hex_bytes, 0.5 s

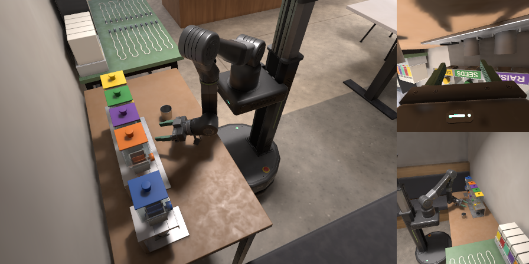R -180 831 719, -96 28 10, -11 -2 -99, 76. Base. Camera 912, -1 76 65, 100 1 0

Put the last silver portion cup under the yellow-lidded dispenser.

7BB25D76A9BD7EE86B3D6800800800
